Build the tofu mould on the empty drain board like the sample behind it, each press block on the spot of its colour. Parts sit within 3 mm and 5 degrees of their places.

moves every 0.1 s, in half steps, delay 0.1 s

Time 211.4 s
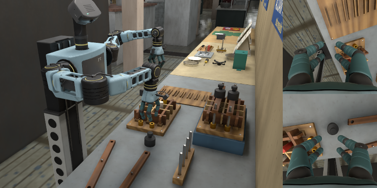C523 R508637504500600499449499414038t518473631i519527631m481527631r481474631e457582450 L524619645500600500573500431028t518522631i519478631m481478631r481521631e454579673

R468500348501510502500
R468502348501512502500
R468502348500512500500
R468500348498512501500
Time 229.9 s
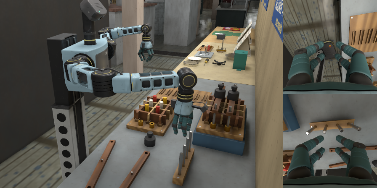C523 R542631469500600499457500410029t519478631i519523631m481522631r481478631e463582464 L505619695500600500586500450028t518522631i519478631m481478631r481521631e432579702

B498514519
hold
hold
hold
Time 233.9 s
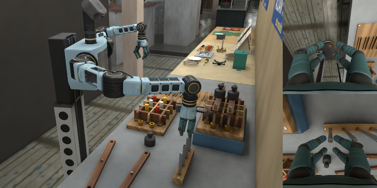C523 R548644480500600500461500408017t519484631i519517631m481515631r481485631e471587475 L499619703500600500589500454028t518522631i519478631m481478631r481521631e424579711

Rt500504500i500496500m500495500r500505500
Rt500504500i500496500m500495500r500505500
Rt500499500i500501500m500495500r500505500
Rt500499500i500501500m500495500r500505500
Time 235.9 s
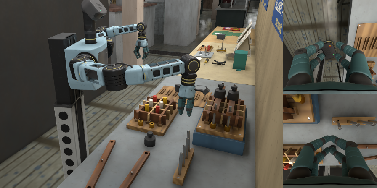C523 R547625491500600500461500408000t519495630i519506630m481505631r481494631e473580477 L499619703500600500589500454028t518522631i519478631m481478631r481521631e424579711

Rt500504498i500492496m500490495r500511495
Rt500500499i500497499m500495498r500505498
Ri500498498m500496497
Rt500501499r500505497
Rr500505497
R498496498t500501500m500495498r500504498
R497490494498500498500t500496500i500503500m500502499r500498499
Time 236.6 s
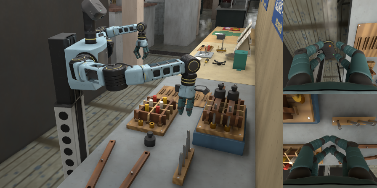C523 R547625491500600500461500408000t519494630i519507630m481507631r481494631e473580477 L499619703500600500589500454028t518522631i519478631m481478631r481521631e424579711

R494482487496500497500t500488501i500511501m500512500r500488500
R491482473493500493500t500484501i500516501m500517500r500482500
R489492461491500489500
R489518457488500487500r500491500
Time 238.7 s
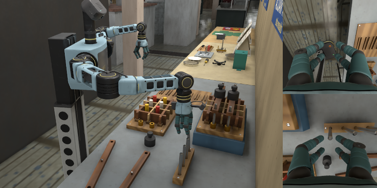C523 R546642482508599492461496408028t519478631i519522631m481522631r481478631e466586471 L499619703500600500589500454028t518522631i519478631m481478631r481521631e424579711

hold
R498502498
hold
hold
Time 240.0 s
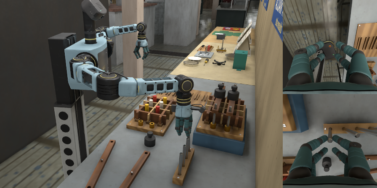C523 R546644482508599492461496408009t519488631i519514631m481513631r481487631e466587471 L499619703500600500589500454028t518522631i519478631m481478631r481521631e424579711

Rt500499499i500500499m500495500r500505500
Ri500500499m500495500r500505500
Rt500505498i500492497m500494497r500506497
Rt500515494i500478490m500482489r500518489
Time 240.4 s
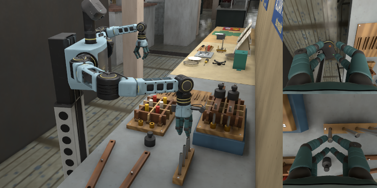C523 R546644482508599492461496408010t519487631i519514631m481507631r481493631e466587471 L499619703500600500589500454028t518522631i519478631m481478631r481521631e424579711

Rt500522488i500467480m500471479r500529479
R498492500t500524487i500465477m500469477r500531477
R498480500
R498458502i500465477
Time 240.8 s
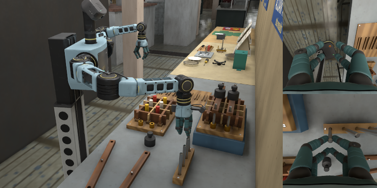C523 R546644482508599492461496408005t519491630i519512631m481505630r481495629e466587471 L499619703500600500589500454028t518522631i519478631m481478631r481521631e424579711

R499432506
R496412521
R495406545
R493416575500500502500
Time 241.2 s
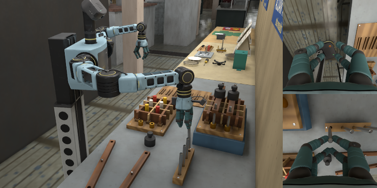C523 R546634484509599492461496408005t519491630i519512631m481505630r481495629e466584471 L499619703500600501589500454028t518522631i519478631m481478631r481521631e424579711

R491432604
R491450624502502504500e538474534
R490464636e539474538
R487478641502500504500e544480543
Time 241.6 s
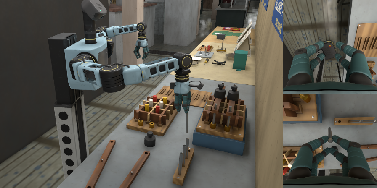C523 R545624497508599492461496408005t519491630i519512631m481505630r481495629e470580474 L499619703500600501589500454028t518522631i519478631m481478631r481521631e424579711

R487486643502500504500
R487494643
R487496645502500504500
R487498645504500503500
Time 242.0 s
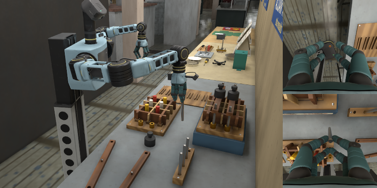C523 R544622523506600493461496408005t519491630i519512631m481505630r481495629e477577482 L499619704500600501589500454028t518522631i519478631m481478631r481521631e424579711

R487498645504500503500
R487500645
R487500643504500503500
R487500643
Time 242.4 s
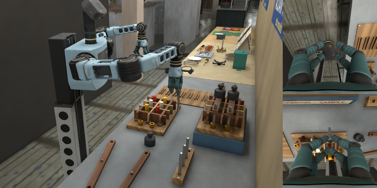C523 R542622546504600494461496408005t519491630i519512631m481505630r481495629e485577493 L499619704500600500589500454028t518522631i519478631m481478631r481521631e424579711

R487498643
R487498645502500502500
R487498645504500501500
R487498643504500503500
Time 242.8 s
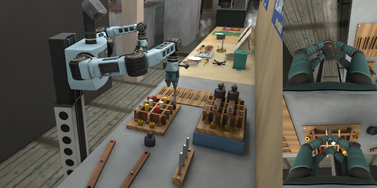C523 R541622569502600495461496408005t519491630i519512631m481505630r481495629e492576509 L499619704500600501589500454028t518522631i519478631m481478631r481521631e424579711

R487500643
R486504635
R487514624502500500500
R490528600502500500500
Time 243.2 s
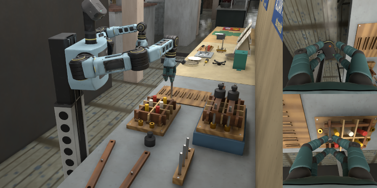C523 R539622591500600497461497408005t519491630i519512631m481505630r481495629e495576529 L499619704500600501589500454028t518522631i519478631m481478631r481521631e424579711

R492542569
R497546539502500500500
R498540516
R499528504
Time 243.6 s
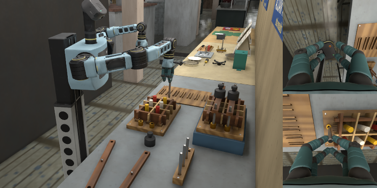C523 R538628603499600497461497408005t519491630i519512631m481505630r481495629e493579542 L499619704500600500589500454028t518522631i519478631m481478631r481521631e424579711

hold
R496506499
hold
hold
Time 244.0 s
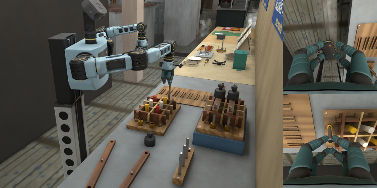C523 R538631604499600498461497408005t519491630i519512631m481505630r481495629e493580543 L499619704500600500589500454028t518522631i519478631m481478631r481521631e424579711

R498498496
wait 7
R498500496
R498504496t500521488i500464476
R498508498
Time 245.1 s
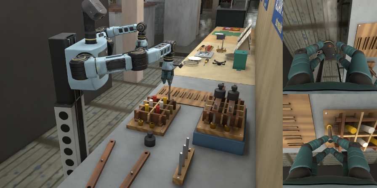C523 R538631603499600498461498408005t519491630i519512631m481505630r481495629e494581542 L499619704500600500589500454028t518522631i519478631m481478631r481521631e424579711

R496510499
R496512499
R496512499
R498512496
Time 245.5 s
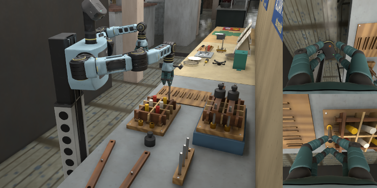C523 R538633603499600498461498408005t519490630i519512631m481505630r481495629e494581542 L499619704500600500589500454028t518522631i519478631m481478631r481521631e424579711

R498512496
R498512498
R498512498
R496512499
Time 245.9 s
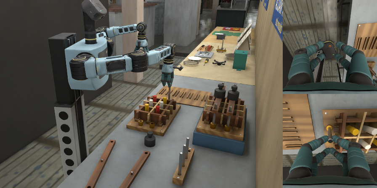C523 R538635603499600498461498408005t519490630i519512631m481505630r481495629e494582542 L499619704500600500589500454028t518522631i519478631m481478631r481521631e424579711

R496512499
R498512498
R498512498
R498512498
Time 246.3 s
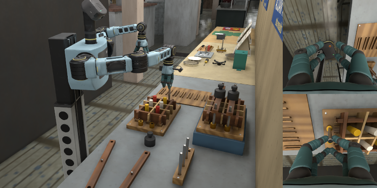C523 R538638603499600498461498408005t519490630i519512631m481505630r481495629e494584542 L499619704500600500589500454028t518522631i519478631m481478631r481521631e424579711

hold
R496504499
hold
R498500496
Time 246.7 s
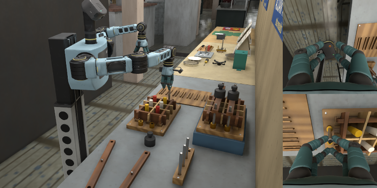C523 R538639603499600498461498408005t519490630i519512631m481505630r481495629e494584542 L499619704500600500589500454028t518522631i519478631m481478631r481521631e424579711

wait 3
Rt500511495i500480490m500483490r500517490
Rt500500501i500501500m500501500r500501500
Rt500498500i500502500m500502500r500498500
Rt500496500i500504500m500504500r500496500
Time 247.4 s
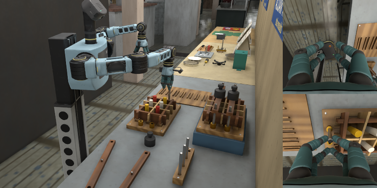C523 R538639603499600498461498408008t519489631i519513631m481507630r481494630e494584542 L499619704500600500589500454028t518522631i519478631m481478631r481521631e424579711

Rt500489499i500509499m500512500r500487500
Rt500488500i500510500m500513501r500487501
Rt500493501i500506500m500511501r500489501
Rr500494501
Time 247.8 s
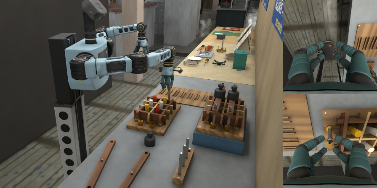C523 R538640603499600498461498408027t519478630i519522631m481517631r481483631e494584542 L499619704500600500589500454028t518522631i519478631m481478631r481521631e424579711

R496492499m500503500
R496482499i500499500r500498500
R497462492
R498442482
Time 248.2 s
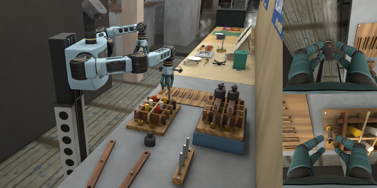C523 R538638603499600498461498408028t519478631i519522631m481521631r481479631e494584542 L499619704500600500589500454028t518522631i519478631m481478631r481521631e424579711

R499430458
R499432426
R501444395
R501460373
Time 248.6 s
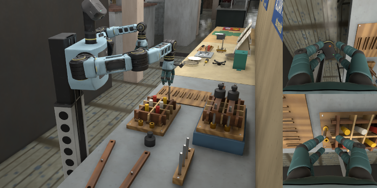C523 R538628596500600498461498408028t519478631i519522631m481522631r481478631e495579536 L499619704500600500589500454028t518522631i519478631m481478631r481521631e424579711

R501476361
R500486355500500500500
R502494353
R502498351
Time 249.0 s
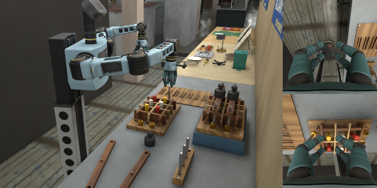C523 R539624578500600498461498408028t519478631i519522631m481522631r481478631e494577517 L499619703500600500589500454028t518522631i519478631m481478631r481521631e424579711

R502500351500500502500
R500500351
R500500351
R500500353500500500500
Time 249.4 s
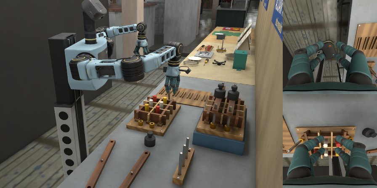C523 R540624552500600499461499408028t519478631i519522631m481522631r481478631e489578499 L499619704500600500589500454028t518522631i519478631m481478631r481521631e424579711

R502500353
R502500353
R502500353500500500500e448500436
R502500353
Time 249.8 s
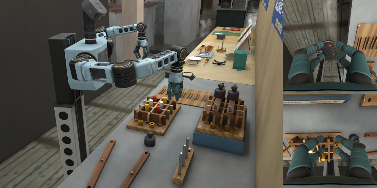C523 R541624532500600499461499408028t519478631i519522631m481522631r481478631e481580485 L499619704500600500589500454028t518522631i519478631m481478631r481521631e424579711

R502500353
R500500353
R500500353500500500500
R502498353
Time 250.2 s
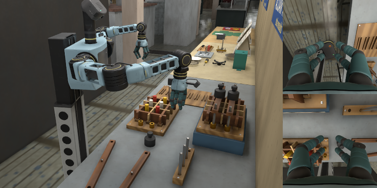C523 R541624506500600500461500408028t519478631i519522631m481522631r481478631e473580477 L499619703500600500589500454028t518522631i519478631m481478631r481521631e424579711

R502500355
R502502355
R501510363
R499522379
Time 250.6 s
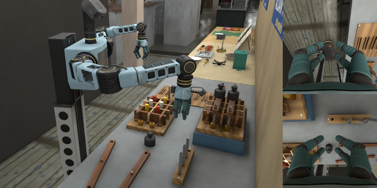C523 R542624486500600500461500408028t519478631i519522631m481522631r481478631e468581472 L499619703500600500589500454028t518522631i519478631m481478631r481521631e424579711

R499536405500500498500
R498550436
R500552464
R498544484
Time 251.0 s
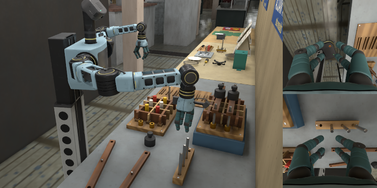C523 R542630468500600501461501408028t519478631i519522631m481522631r481478631e466583471 L499619703500600500589500454028t518522631i519478631m481478631r481521631e424579711

R499530494
hold
R498506500
hold
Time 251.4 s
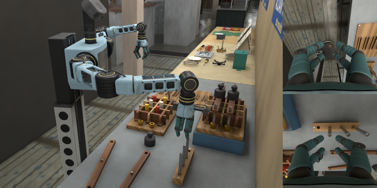C523 R543635467500600501461501408028t519478631i519522631m481522631r481478631e466585471 L499619703500600500589500454028t518522631i519478631m481478631r481521631e424579711

hold
hold
hold
hold
R498500502
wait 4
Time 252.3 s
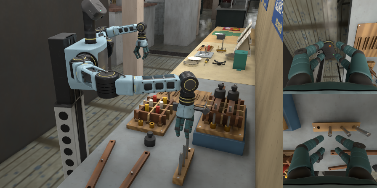C523 R543635467500600500461501408028t519478631i519522631m481522631r481478631e466585471 L499619703500600500589500454028t518522631i519478631m481478631r481521631e424579711

R498508500
R498518500498500500500
R498532500
R498540500
R498538500
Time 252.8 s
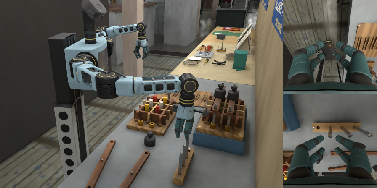C523 R543638467500600500461500408028t519478631i519522631m481522631r481478631e466586471 L499619703500600500589500454028t518522631i519478631m481478631r481521631e424579711

R498530500
R498518500
hold
hold
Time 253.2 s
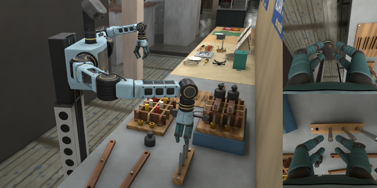C523 R543643467500600500461500408028t519478631i519522631m481522631r481478631e466588471 L499619703500600500589500454028t518522631i519478631m481478631r481521631e424579711

hold
hold
Rt500506500i500496500m500495500r500505500
hold
Rt500506500i500496500
